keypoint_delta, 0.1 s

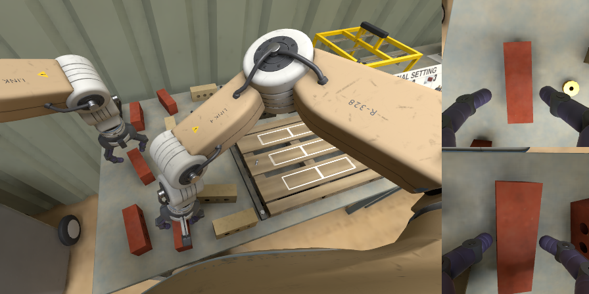R -114 555 146, -17 98 -5, -95 -17 -25, 51, tips 0 -34 147, 0 34 147. L -286 495 342, -11 98 16, 81 0 59, 52, tips 0 35 146, 0 -34 147. Base. Camera 608, 0 80 60, 100 0 0

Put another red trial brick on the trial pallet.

R501504499471495495526505509t500513500i500489500 L500500500496500497504499502t500501500i500500500 B500500500
